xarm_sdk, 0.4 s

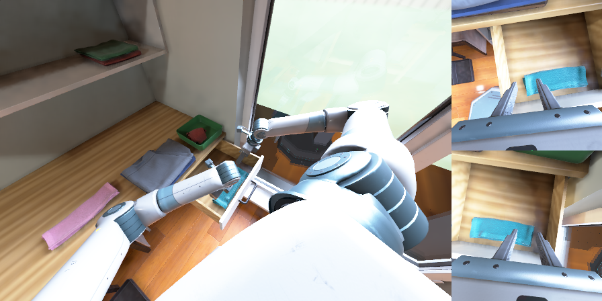R 468 -435 807, 25 14 -96, 33 -94 -5, 50. L 394 -210 808, 29 4 -96, 29 -95 5, 50. Base. Head -38 50. Camera 115 -52 1492, 51 -39 -77, -61 -79 0
right.set_servo_cartesian([468.5, -435.1, 807.5, -176.9, -16.5, 18.2])
right.set_gripper_position(331)
left.set_servo_cartesian([394.4, -209.8, 808.2, 176.9, -16.9, 17.9])
left.set_gripper_position(332)
base.move(0.0, 0.0, 0.0)
head.move(-37.9, 49.9)

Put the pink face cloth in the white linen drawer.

right.set_servo_cartesian([487.4, -410.9, 869.6, -176.9, -18.2, 18.1])
right.set_gripper_position(384)
left.set_servo_cartesian([413.5, -184.8, 869.2, 176.8, -18.4, 18.4])
left.set_gripper_position(385)
base.move(-0.1, -0.2, 0.0)
